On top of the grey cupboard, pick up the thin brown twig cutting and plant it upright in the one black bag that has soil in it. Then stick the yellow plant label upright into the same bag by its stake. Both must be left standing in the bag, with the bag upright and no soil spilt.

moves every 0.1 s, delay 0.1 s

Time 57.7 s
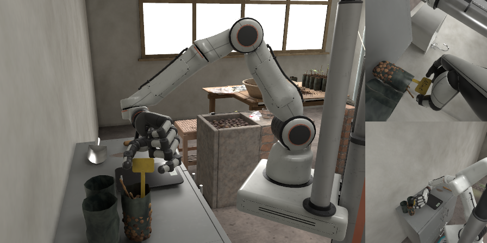C519 R475584410478518404597507479043t522521675i521609671m509562605r486557594l469555585e546509480

R499498501501490503500t500499500i499500500m500499500
R500498500501492502500t500500498i500501500m500499500
R500499500500494502500t498500496m500500501
R501499500500496501500t498500497
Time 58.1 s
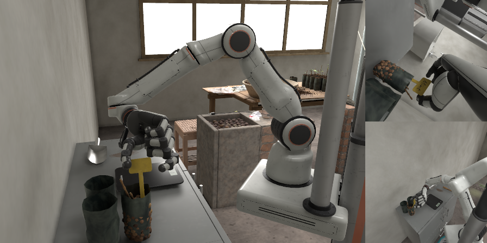C519 R475584410491519402599512493041t522523672i521609671m509561606r486557593l470555584e540513479

Rt500500498
hold
Rt501501499
hold
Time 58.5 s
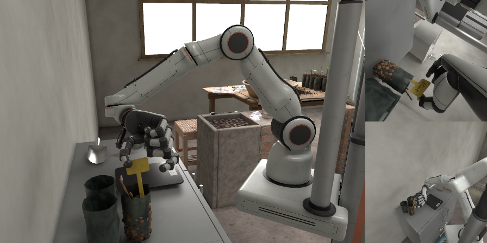C519 R475584410493519402599512496041t521523669i521609671m509562606r486557593l470555584e538514479

Rt500501498i500498497
Rt501505491i501495491
Ri501495491
Rt501504491i501496491
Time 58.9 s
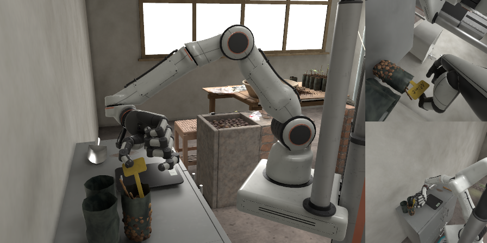C519 R475584410493519402599512496035t522528664i522605664m509562606r486557593l470555584e538514479

Rt501504493i501496494
Rt501504495i501495496
Rt501503497i501496498
Rt500502499i500497499
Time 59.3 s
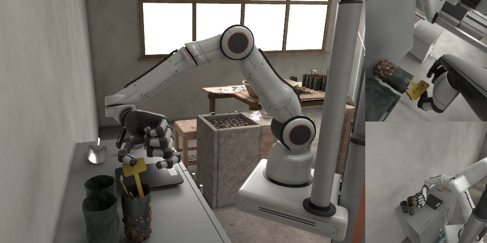C519 R475584410493519402599512495027t523533655i523599657m509562606r486557593l470555584e538514479

Rt500502500i500495500
Rt500502500
Rt501505500i501495500
Rt501505500i501495500
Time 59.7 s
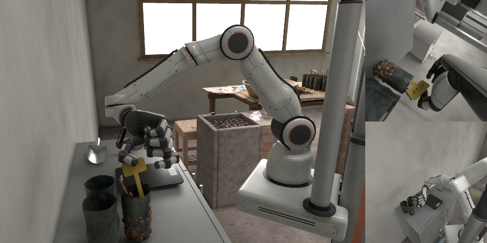C519 R475584410493519402599512495022t523535655i524595657m509562606r486557593l470555584e538514479

Ri501495500
Rt500503500i500495500
Rt500503500i500495500
Rt500503500i500495500
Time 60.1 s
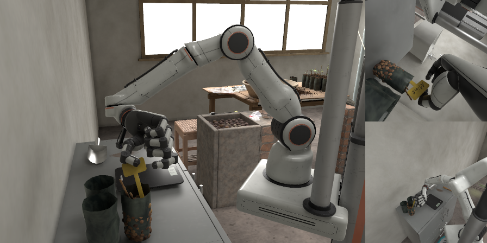C519 R475584410493519402599512495015t524540655i525590657m509562606r486557593l470555584e538514479

Rt500503500i500495500
Rt500504500i500495500
Rt500504500i501494500
Rt500504500i501494500
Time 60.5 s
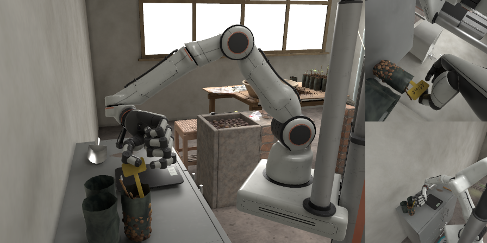C519 R475584410493519402599512495007t524544655i525584657m509562606r486557593l470555584e538514479

Rt500504500i501494500
Rt500504500i500494500
Rt500504499i500494499
Rt500505499
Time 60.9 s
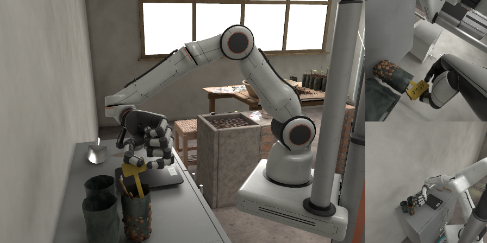C519 R475584410493519402599512495000t524549655i526577658m509562606r486557593l470555584e538514479

Rt500505500
Rt500504500
Rt500504500i500499500
Rt500505500i501499500m499500500
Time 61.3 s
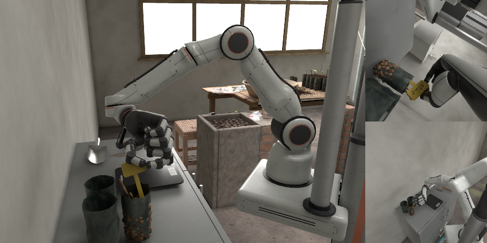C519 R475584410493519402599512495000t524554655i526575657m509562606r486557593l470555584e538514479

hold
Rt500501499i501498499
Rt501501498i501496498m500500496r500501497l500501498
Rm500499495r500500496l500500497
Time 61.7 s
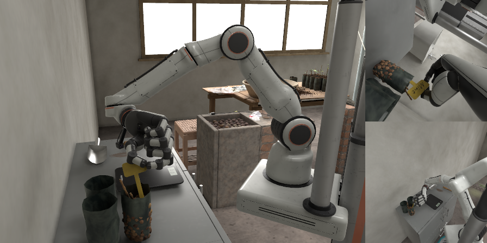C519 R475584410493519402599512495000t524557655i527575657m508561606r486557593l470555584e538514479

Rm501500495r500500496l500500496
Ri500498499m501500496r500500496l500501497
Rm501501497r500501497l500501497
Rm500501497
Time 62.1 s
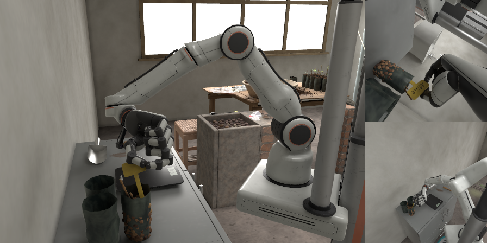C519 R475584410493519402599512496000t525556654i528573657m509561599r486557588l470556580e538514479

Rr500501498
hold
R501497501i500499499
R501489501t500497500i500504500m500500502r500500502l501500501
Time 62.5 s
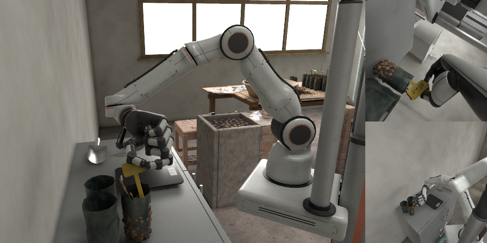C519 R475584410493519402599512496000t525556654i528573657m509562597r486558586l470557578e538514479

R500482502500501500500t499488502i498514500m500499506r500498504l501499503
R500483502501504496500t499484501i498519500m500500508r500499507l500499506
R501487503501508492500t500486502i498516500m500500506l500499505
R501491503501511489500t500493500i498508500r500500503
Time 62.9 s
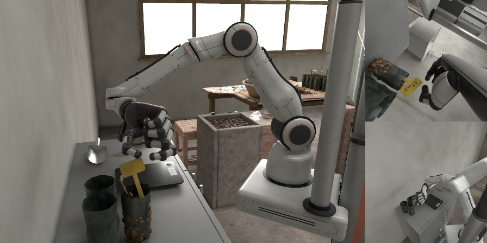C519 R475577411490521403599508491011t524543655i526589657m509562604r486557592l470555583e541512479

R501492503502512487500t500498499r500500501
R500493503502512486500
R500494503502513487500
R500495503502513487500
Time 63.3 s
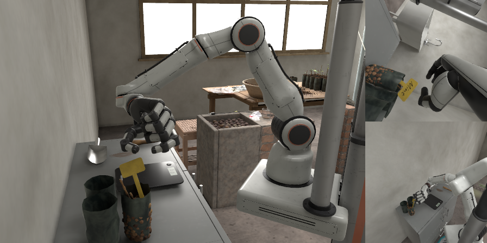C519 R474575412478526406596491475018t524539655i524594657m509562605r486557593l470555584e547509481

R500495504502512487500
R500496504502512487500
R500497504502513487500
R500497504502513487500
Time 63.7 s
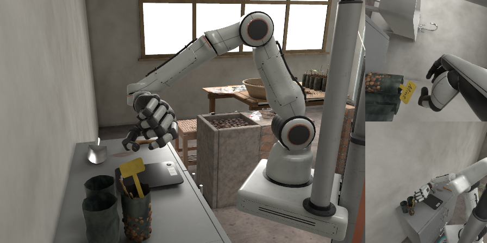C519 R472574414467535413586474457017t524539654i524594657m509562605r486557593l470555584e553505482

R500498505502512487500
R499499504502512487500
R499499504502513487500
R499500504502513487500
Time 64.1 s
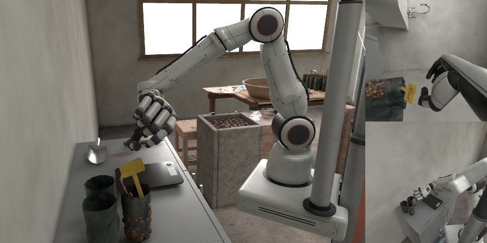C519 R471574416459546421569459440017t524539654i524594657m509562605r486557593l470555584e561502483

R500500504502513487500
R499501504503513487500
R499501503503513487500
R499502503503513487500
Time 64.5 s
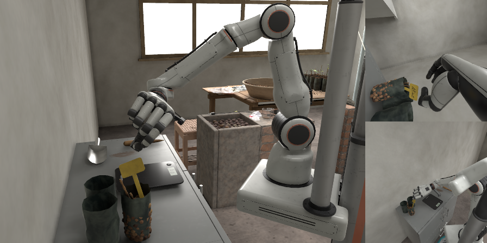C519 R470576418455559433542448426017t524539654i524594657m509562605r486557593l470555584e569500482

R500502503503513488500
R499502502502513488500
R499502502502513487500
R499502502502512488500
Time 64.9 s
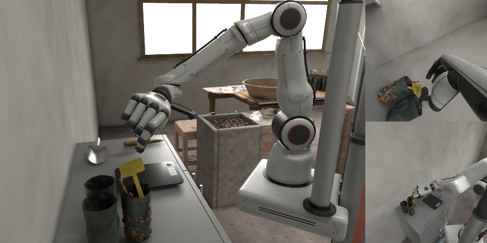C519 R469578419456571444516445418017t524539654i524594657m509562605r486557593l470555584e576498482

R499503501503511489500
R499502501503510490500
R500502500502509491500
R500503500501507494500
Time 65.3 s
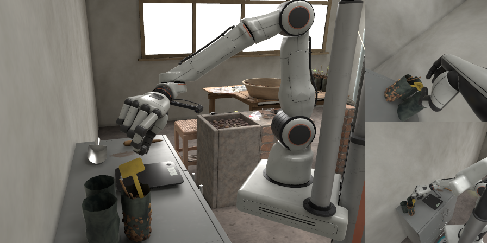C519 R468580420462580454492447415017t524539654i524594657m509562605r486557593l470555584e582497481

R499504500501505496500
R499503500
R500500500500501500500
hold
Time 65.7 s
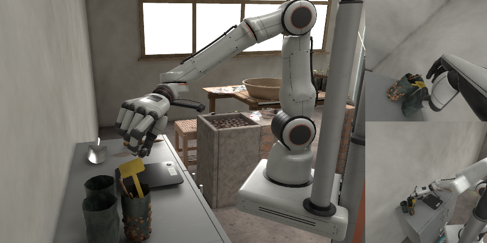C519 R468582420464583457484449416017t524539654i524594657m509562605r486557593l470555584e583497481

hold
hold
hold
hold
